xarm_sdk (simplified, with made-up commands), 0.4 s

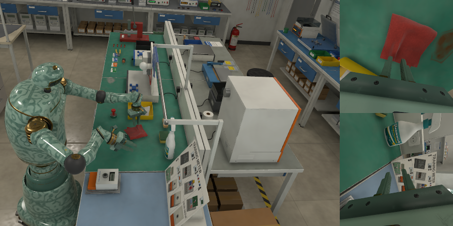R 578 -198 969, 87 0 -50, 50 -2 87, 30. L 609 179 853, 2 -5 -100, -90 -44 1, 23. Base. Camera 538 -1417 2107, 15 80 -58, 99 -12 9
right.set_servo_cartesian([578.5, -198.2, 969.2, 119.8, -0.9, 89.6])
right.set_gripper_position(233)
left.set_servo_cartesian([608.8, 179.1, 852.6, 179.6, -3.2, -63.8])
left.set_gripper_position(174)
base.move(0.0, 0.0, 0.0)

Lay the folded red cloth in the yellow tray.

right.set_servo_cartesian([578.4, -198.2, 969.3, 119.8, -0.9, 89.6])
left.set_servo_cartesian([598.8, 166.1, 855.0, 180.1, -2.5, -64.6])
left.set_gripper_position(197)
base.move(-0.1, -0.1, 0.0)
